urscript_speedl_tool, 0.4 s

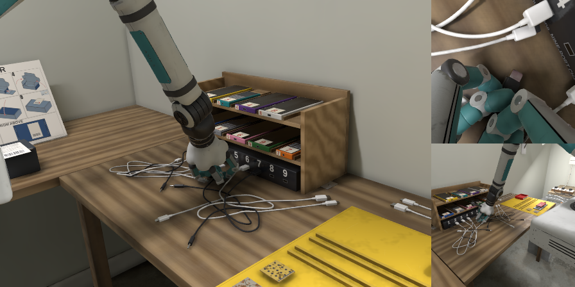R -33 462 1001, 14 89 44, 72 21 -66, 14, tips 0 -16 133, -21 6 91, 9 12 131, 14 1 116, 11 -10 115. Base. Camera 459, -2 34 94, 100 7 0

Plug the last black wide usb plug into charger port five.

speedl(in_tool([0.010, -0.005, -0.021, 0.00, 0.00, 0.00]), a=5)
rq_move(255)
set_thumb([0.000, 0.000, 0.000])
set_index([0.000, 0.000, 0.000])
set_middle([0.000, 0.000, 0.000])
set_ring([0.000, 0.000, 0.000])
set_little([0.000, 0.000, 0.000])
set_base([0.000, 0.000, 0.000])
